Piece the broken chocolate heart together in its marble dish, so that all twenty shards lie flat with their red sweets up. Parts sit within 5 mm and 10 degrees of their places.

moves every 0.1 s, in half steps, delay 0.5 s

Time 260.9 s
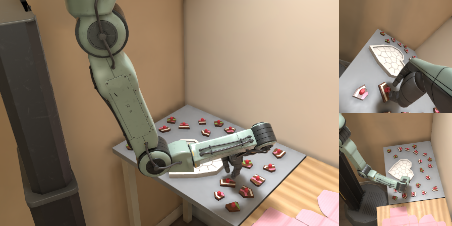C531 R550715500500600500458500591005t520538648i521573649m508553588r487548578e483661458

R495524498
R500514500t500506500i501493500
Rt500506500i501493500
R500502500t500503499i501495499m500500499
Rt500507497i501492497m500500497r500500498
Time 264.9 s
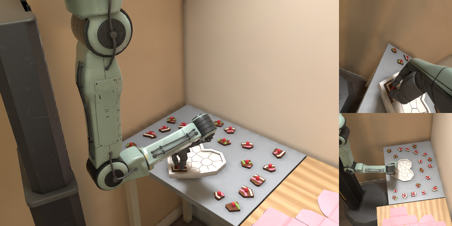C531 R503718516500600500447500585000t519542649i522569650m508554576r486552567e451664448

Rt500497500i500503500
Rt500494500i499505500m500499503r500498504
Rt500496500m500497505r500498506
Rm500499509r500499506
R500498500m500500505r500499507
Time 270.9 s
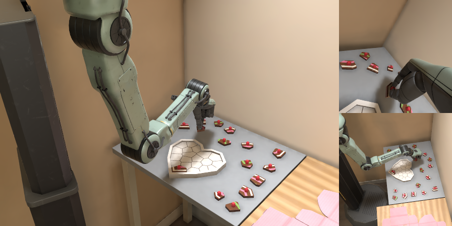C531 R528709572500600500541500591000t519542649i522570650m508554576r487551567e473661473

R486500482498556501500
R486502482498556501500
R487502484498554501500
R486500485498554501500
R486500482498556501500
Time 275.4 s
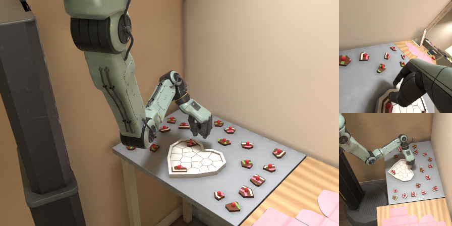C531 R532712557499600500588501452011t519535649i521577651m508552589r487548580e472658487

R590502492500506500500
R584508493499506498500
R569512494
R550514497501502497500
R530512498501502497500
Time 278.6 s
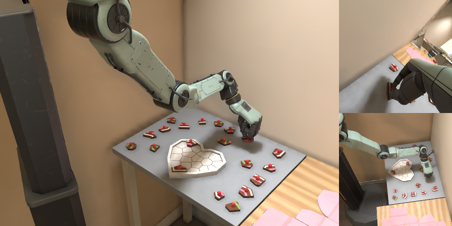C531 R577710555500600500582500443000t519542649i522569650m508553579r487549571e498633503

Rm500501499r500501499
hold
hold
R494498496500492500500
R486500491500480500500
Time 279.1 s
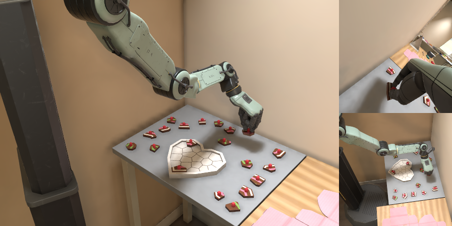C531 R577705555500600500582500443000t519542649i522569650m508554577r487551568e499624504

R478502484501466502500
R472502481501456502500
R468502476500450500500
R465502475500446500500
R466502477502446499500
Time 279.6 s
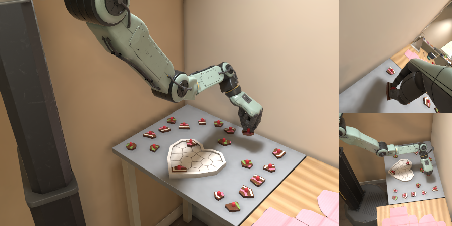C531 R576705555500600500586500449001t519542649i522569650m508554576r487551567e496628500

R466502477502446499500
R466504477500446500500
R466504477500446500500
R466502477500446500500
R466502477500446500500
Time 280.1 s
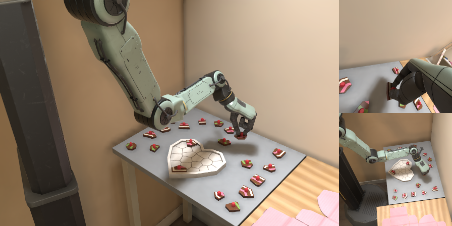C531 R567705549500600500600500494001t519542649i522569650m508554576r487551567e482641480

R466502477501446502500
R466504477501446502500
R468504478500448500500
R468504478500448500500
R466502477501446502500
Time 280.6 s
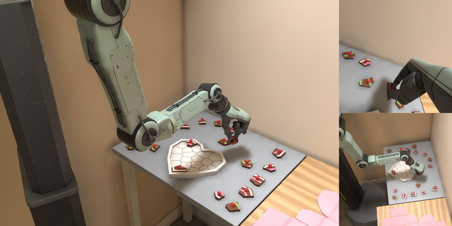C531 R557706542500600499589500545001t519542649i522569650m508554576r487551567e471645465

R465504475499446503500
R468502476498446501500
R466504477500444500500
R466504477499444503500
R466504477499446503500
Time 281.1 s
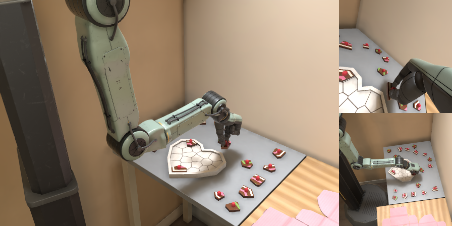C531 R548707536500600500556500583001t519542649i522569650m508554576r487551567e466646458

R466504477499446503500
R465504475498444501500
R465504475498444501500
R466504477496444502500
R466502477496444502500
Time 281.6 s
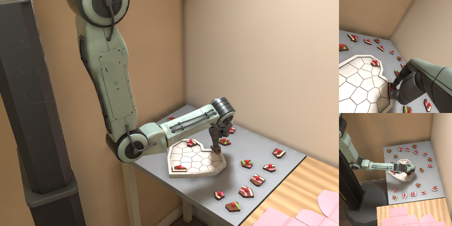C531 R539707530501600500507500600001t519542649i522569650m508554576r487551567e466646457

R465502475497444504500
R465504475497446504500
R465504475498446501500
R468506476498446501500
R469508480496450502500
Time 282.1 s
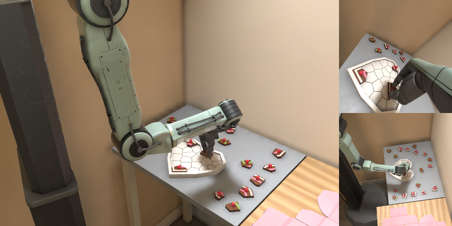C531 R530708525502600500460500592001t519542649i522569650m508554576r487551567e469646458

R476512483496460502500
R482514487498472501500t503510497
R489510492498484501500
R495508496498492501500
hold
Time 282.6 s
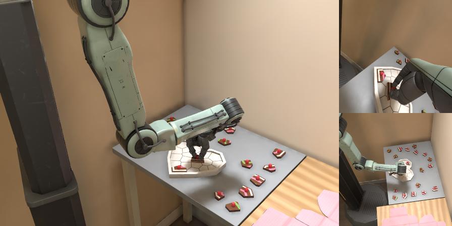C531 R520709518501600501420500560001t519542649i522569650m508554576r487551567e472646461

hold
hold
R499510498
R499522498
R501524497
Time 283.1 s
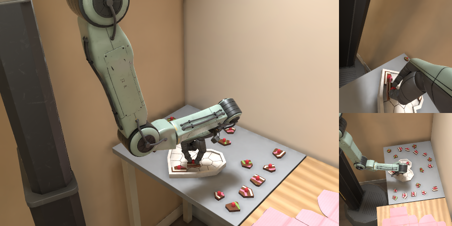C531 R517712516500600500410500544001t520541649i522569650m508554576r487551567e474645462

R502520499
R498514496500498500500
R495508496500496500500t501508498i501492498
Rt500503499i500497499
R499502498t500499500i500501500
R500500500
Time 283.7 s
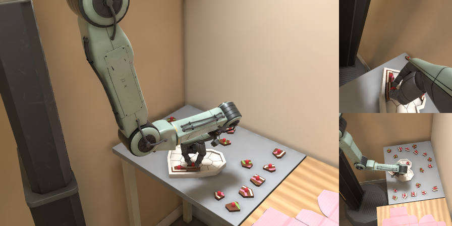C531 R517715515500600500410500544001t520541649i522569650m508554576r487551567e474645462

R500498500t500499500i500501500
R500496500t501499500
Rt501497500i500503500
Rt500494500i499507499m500498503r500499504
Rt499496500i499506499m500499504r500498506
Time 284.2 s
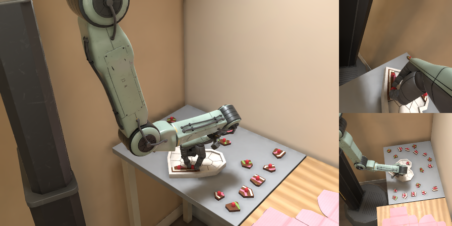C531 R516718515500600500409500542003t520540649i521570651m508554576r487551567e474645462

Rt499498500m500499509r500499506
R500498500m500501506r500499507
R500482500m500500504r500499506
R502468499m499500503r500499505
R518472500500508500500m499500503r500499503
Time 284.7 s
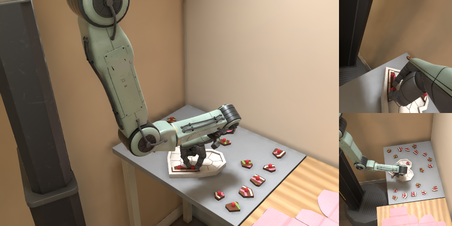C531 R516717515500600500409500542009t520536649i521575650m508553577r487551569e474645462

R539484502500520500500
R567494504500534500500m500500503r500500501
R591498503500546500500
R602500502498552501500
R605500502500554500500m500500501
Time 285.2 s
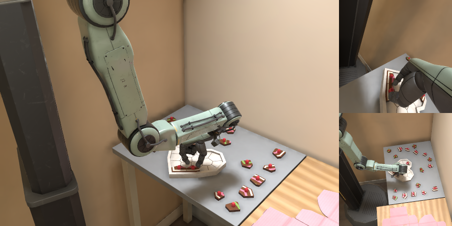C531 R517713515500600500410500543011t519535649i521577650m508553585r487549578e474645462

R607500503501554497500
R607498503499554498500
R607498503499556498500
R606500504501556497500
R606500504501554497500
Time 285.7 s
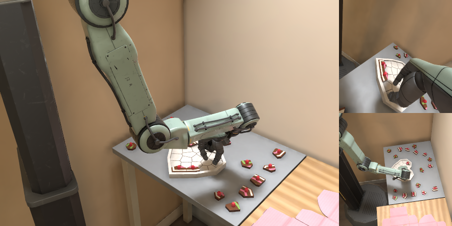C531 R539712515499600499433500574011t519535649i521577650m508553589r487548580e486643464

R606500504501554497500
R601504504498552496500
R591510503498548496500
R571512502501536497500
R548512502501524497500
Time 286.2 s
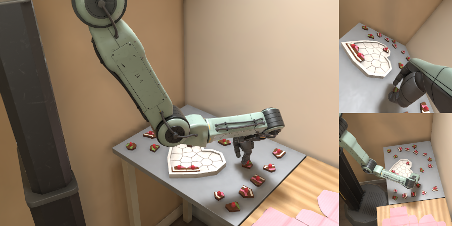C531 R568711516499600500480500598011t519535649i521577650m508553589r487548580e501637465

R526510502500514496500
R509506504
R501504502499502498500
hold
hold
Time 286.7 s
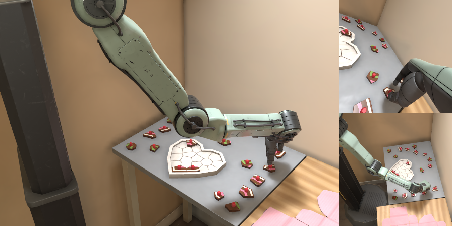C531 R592714517498600500521500598011t519535649i521577650m508553589r487548580e512631466

R489518505
R480534508t500502500
R483532506t500505500i500496500
R494522501t500505500
R500512500t500505500
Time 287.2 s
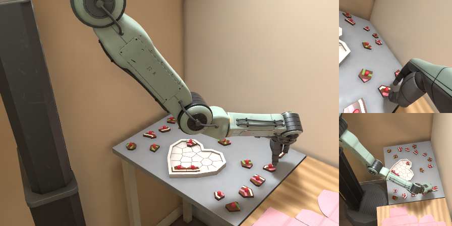C531 R595715517500600500526501597011t519535649i521577650m508553589r487548580e513631467

Rt500505500i501496500
Ri501496500
Rt500504500
Rt500502499i500499499
Rt500506498i500495498m500500498r500500498
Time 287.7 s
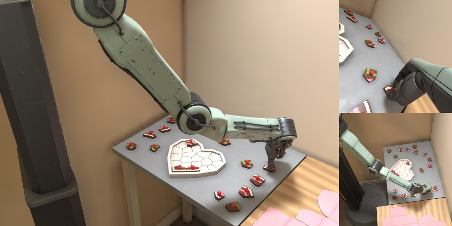C531 R592722518500600499526501597005t520539649i521574650m508553589r487548580e512631467

Rt501509497i501491497m500500496r500500496
R500496500t501509497
R500490500t501509497m500500496r500500496
R500476500m500500496r500500497
R500466500500502500500r500500497
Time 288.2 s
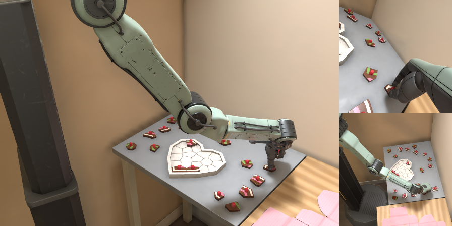C531 R592722518500600499526501597001t520543649i522572650m508553589r487548580e512631467

R494462501500510500500m500500496r500501497
R485462501500518500500
R475468504500532500500m500500496r500501497
R467474506500544500500
R461484507500548500500m500500497r500501497
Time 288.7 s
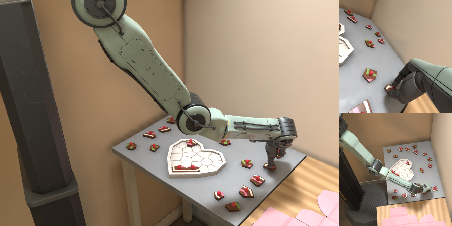C531 R592718518500600499526501597000t519544648i521571650m508553583r487549574e510632467

R462494504500550500500
R462500506500550500500m500501498r500501498
R464502505500548500500
R466500504500546500500
R465500507500546500500
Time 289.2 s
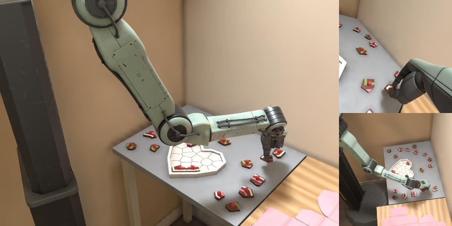C531 R586709519500600500552500585000t519544648i521571650m508553578r487550570e491641464

R465500507500546500500
R467502506500544500500
R469500505500544500500
R466500504500546500500
R464500505500548500500
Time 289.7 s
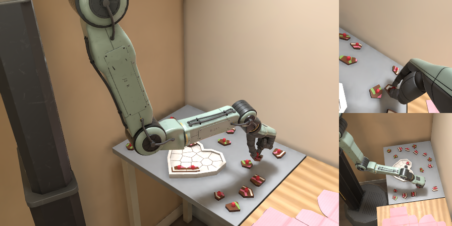C531 R576709520500600500585501553000t519544648i521571650m508554576r487551568e475645462

R462502506500550500500
R462500506500552500500
R461500507501554502500
R461500507499556503500
R460502505499554503500
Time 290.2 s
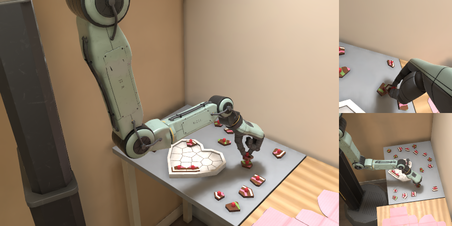C531 R568709521500600500599500517000t519544648i521571650m508554576r487551567e469646461

R461500507499554503500
R461502507499554503500
R461500507499554503500
R460502505499552503500
R462504506499550503500
